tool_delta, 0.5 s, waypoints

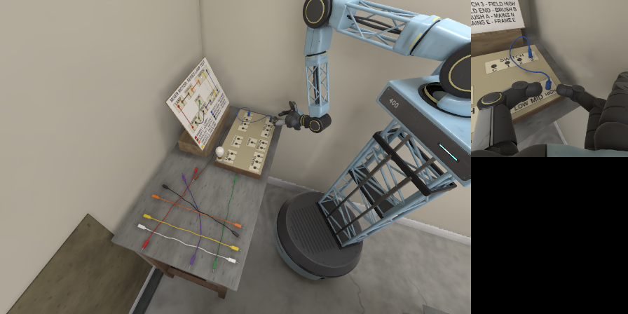R 291 820 948, -58 48 66, 74 -4 67, 24, tips 0 -25 158, 30 123 158, 0 22 160, -30 125 157. Base. Camera 1732, 5 79 61, 100 -6 0

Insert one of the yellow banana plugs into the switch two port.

R493429433512473514499t500500500i500501499m500500500r500499501 B499500500
